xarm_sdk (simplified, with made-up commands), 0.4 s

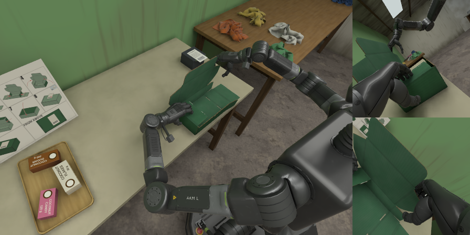R 588 -155 978, 18 10 -98, 87 44 21, 53, tips 15 13 124, 21 80 126, 4 81 125, -13 81 122, -28 83 109. L 500 93 850, 6 -61 -79, -8 79 -61, 59, tips 15 -10 124, 21 -84 125, 4 -84 125, -13 -84 121, -27 -86 109. Base. Camera 62 534 1644, 46 -40 -79, -55 -83 10
right.set_servo_cartesian([587.9, -154.9, 978.3, 168.0, -0.2, 117.0])
right.set_gripper_position(466)
right.move_thumb(14.7, 12.7, 123.9)
right.move_index(21.5, 80.2, 126.1)
right.move_middle(3.6, 80.5, 125.2)
right.move_ring(-12.5, 80.8, 121.8)
right.move_little(-27.7, 82.7, 109.4)
left.set_servo_cartesian([500.3, 93.4, 850.4, -142.4, -0.1, -174.1])
left.set_gripper_position(525)
left.move_thumb(15.0, -9.7, 124.5)
left.move_index(21.0, -83.9, 125.3)
left.move_middle(3.8, -83.9, 125.2)
left.move_ring(-12.8, -84.0, 121.4)
left.move_little(-27.3, -86.1, 108.9)
base.move(0.0, 0.0, 0.0)

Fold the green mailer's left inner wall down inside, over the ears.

right.set_servo_cartesian([597.5, -152.0, 978.1, 168.0, -0.1, 117.0])
right.set_gripper_position(461)
right.move_thumb(14.8, 12.8, 124.0)
right.move_index(21.5, 79.2, 125.1)
right.move_middle(3.7, 80.7, 125.2)
right.move_ring(-12.5, 81.2, 122.0)
right.move_little(-27.6, 82.3, 109.4)
left.set_servo_cartesian([500.6, 92.7, 845.3, -142.6, -0.2, -176.6])
left.set_gripper_position(518)
left.move_thumb(15.1, -10.0, 124.5)
left.move_index(21.5, -83.6, 125.1)
left.move_middle(4.6, -83.0, 125.2)
left.move_ring(-12.8, -84.2, 121.4)
